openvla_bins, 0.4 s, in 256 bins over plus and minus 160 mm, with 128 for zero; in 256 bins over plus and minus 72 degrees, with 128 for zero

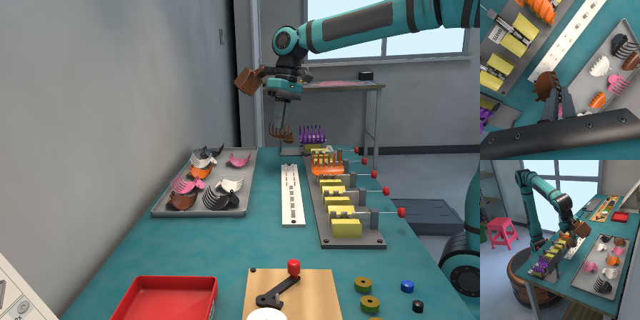R 113 -103 1060, -13 98 12, -67 0 -74, 8. Camera 365, -5 -95 -29

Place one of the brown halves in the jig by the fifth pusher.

194 127 136 114 87 120 1
